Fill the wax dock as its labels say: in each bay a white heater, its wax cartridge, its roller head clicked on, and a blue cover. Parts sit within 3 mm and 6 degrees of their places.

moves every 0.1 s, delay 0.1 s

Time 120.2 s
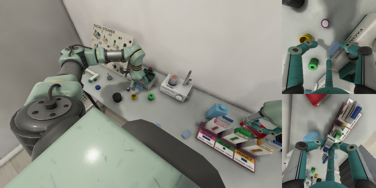C553 R615602283505600506439508421017t500477646i507512642m493512642e637543213 L495633367500600500456500590070t500543647i537479647m463478647e427568350

R495513485499495501500
R498510494
R499506498
hold
hold
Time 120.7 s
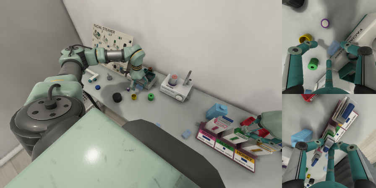C553 R614606279504600506443507418017t500477646i507512642m493512642e638546210 L495633367500600500456500590070t500543647i537479647m463478647e427568349

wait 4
R499499500
hold
hold
R500499499
hold
hold
R501501499502498500500
R501504500503497499500
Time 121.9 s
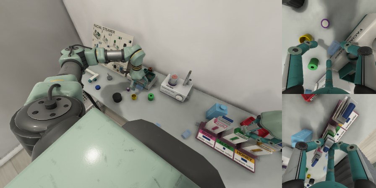C553 R614607279504600506443507418017t500477646i507512642m493512642e638546210 L495633367500600500456500590070t500543647i537479647m463478647e427568349

R501506500i490485491m509486491
R501508499502499500500
R500508499
R500507499
R500505499
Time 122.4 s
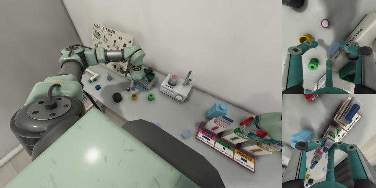C553 R614610280504600509445510417017t500477646i507512642m494511641e638548209 L495633367500600500456500590070t500543647i537479647m463478647e427568349

hold
hold
R500500499t500516493i493489494m507489494 L501505499
R500498499t500506498i497496498m502496498 L501511498
R500495499t500499500i501500500m499500500 L501517498
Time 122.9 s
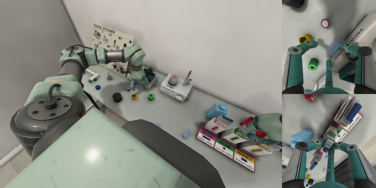C553 R614610280504600509445510417017t500477646i507512642m493512641e638548209 L495635367500600500456500590070t500543647i537479647m463478647e427569350

R500492499t500498500i502501500m498501500 L500518498t500496500i496502500m504502500
R500489499497500501500t500497500i503501500m498501500 L500515499t500489500i490506500m510506500
R499487499494500502500t500499500i507496504m489498504 L499510499t500496499i494503499m506503499
R499490500493500503500m489499505 L499505499t500498500i498501500m502501500
R499494500493500503500t500499500m491499504 Lt500499500i499501500m502502500
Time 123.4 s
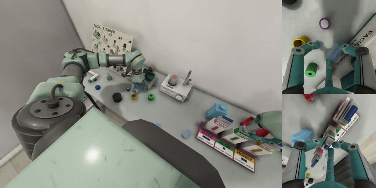C553 R614606280501600503444503417027t500474646i515510646m483511646e638546211 L495641367500600500456500590057t500537646i531482646m469481647e428572349

Ri499497501 Lt500491499i491505498m509506498
R500499499t500505499i496497498m505496498 Lt500486496i483510494m517510494
R500500499t500503500i498499500m502499500 Lt500483495i481511493m520513492
R500502499t500510501m503498501
R499504499t500509501m502499501 Lt500483495m515518493
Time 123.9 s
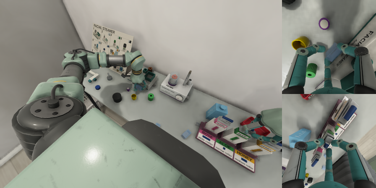C553 R614606280500600500444500417022t500477646i513509646m484510646e637545213 L495641367500600500456500590037t500533646i513493640m477478645e428572349

R499506499t500498501m503498501 Lt500486496i500500501m510519495
R500510499t500503497i496495497m505496497 L500499499t500490497i505497503m504518497
R500513499t500509494i489491493m511492493 Lt500492498i509495504m501515498
R501514499t500517492i483489490m517491490 Lt500494499i509495504m501512499
R501515499m515491492 Lt500495499i508495503m501509499
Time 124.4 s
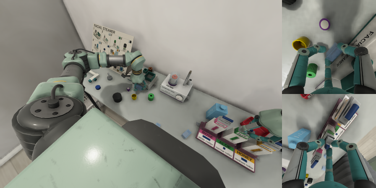C553 R614608280500600501444501417016t500479646i510508644m488508644e638546213 L495641367500600500456500590043t500534647i518490644m472481647e428572349

R501515499t500515493m514491492
Lt500493498i502499500m505509497
Lt500491498i498501499m508510497
Lt500489497i495503498m511512495
Lt500487496i493504497m513513494
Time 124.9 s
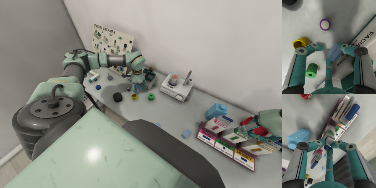C553 R615609281501600501444501417014t500480646i509508643m490508642e638547214 L496641368500600500456500590046t500534647i520488644m471482647e429572350

R500513498
Lt500489497i498501499m511513495
Lt500490497i501500501m509513496
L503499499i502499501m508513496
Lt500491498i503499501m507513497
Lt500492498i502498501m507512497
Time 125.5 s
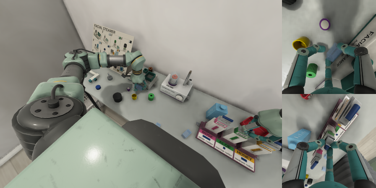C553 R615609280501600501444501417013t500480646i508508642m491508642e638547214 L496641368500600500456500590042t500534646i517490643m472481646e429573350

Li502499501m506512497
hold
Lm507512497
hold
hold
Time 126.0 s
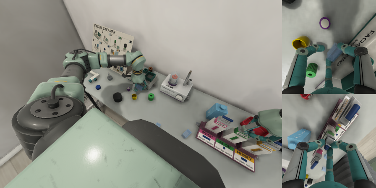C553 R615609280501600501444501417013t500480646i508508642m491508642e638547214 L496641368500600500456500590044t500534647i519489644m471482647e429573350

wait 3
R500506498t500510496i491492496m508494496
R500500498t500503499i497498499m502498499
R500497499t500499500i501500500m499500500
R500494499t500498500i502501500m498501500 L501499499
Rt500497500i503501500m497501500
R499495498t500496500i505502500m495502500
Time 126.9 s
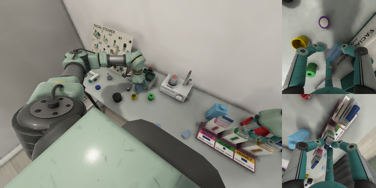C553 R614607280500600500444500417019t500476646i511510643m488510643e637546213 L496641367500600500456500590044t500534647i519489644m471482647e428572349

Rt500493500i512505502m490505502
Rt500495500i512505503m489505503
Ri510504503m491504503
Ri506502502m494502502
R500496499m496501501 L500496499
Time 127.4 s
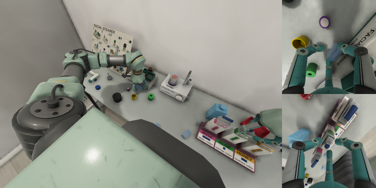C553 R614607280500600500444500417040t500471646i523515646m477515646e637546213 L496641367500600500456500590044t500534647i519489644m471482647e428572349

R499489499i502500500 L500489499
R500483497500496500500 L503476496
R500479494500491500500i501500500 L511462491
R501480490500485500500 L521453482
R503484487500480500500 L531450474
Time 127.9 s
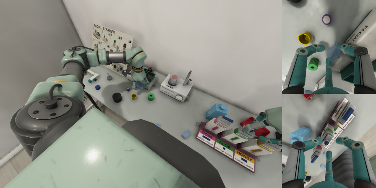C553 R614601278500600500452500412043t500471646i525515646m475515646e637542211 L499631365500600500456500590044t500534647i519489644m471482647e430568350

R504489484500478500500t500497500i502501500m498501500 L539453468
R504492483500477500500 L543456465
R505494482500477500500i502501500 L545459464
R505495482500476500500 L546461463
R504496482500476500500 L547462462
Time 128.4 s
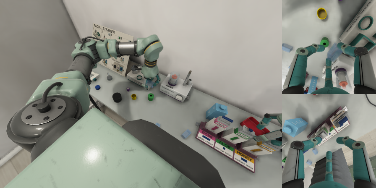C553 R616598272500600500483500401048t500468646i527516646m473516646e637539204 L516613351500600500456500590044t500534647i519489644m471482647e447562356

R504497482500476500500 L547464461
R504498481500477500500 L548466461
R504498481500477500500 L549469461
R504498481500477500500 L550471460
R503499482500476500500 L551474459e565490489
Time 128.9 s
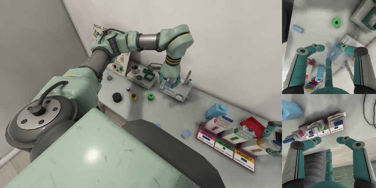C553 R618597264500600500518500402048t500468646i527516646m473516646e637538196 L537599335500600500456500590044t500534647i519489644m471482647e472554356

R503499482500476500500 L551477458
R503499482500477499500 L552481458500501499500
R504500482500477499500 L552485457
R503500482500477500500 L553488457
R503500482500477500500 L553492457
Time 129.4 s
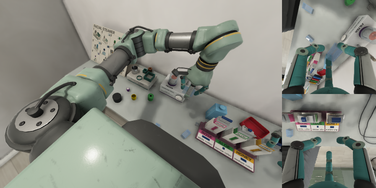C553 R620598256500600500553500415048t500468646i527516646m473516646e636538188 L562592315500600500457500590044t500534647i519489644m471482647e499550348

R503500482500477500500 L554495457
R503500483500478500500 L553498457
R503500485500480500500 L553500457
R502500486500484500500 L551503458
R501500487500490499500 L547506462
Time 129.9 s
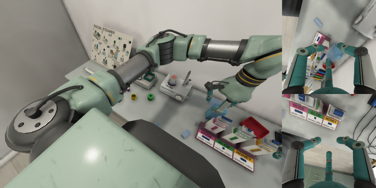C553 R622599250500600501574501433048t500468646i527516646m473516646e634539181 L583592299500600500457500590044t500534647i519489644m471482647e522548331

R501500490 L537509469
R500499494 L524512479
L512512489
R498498500499500500500 L504510496
L500506499
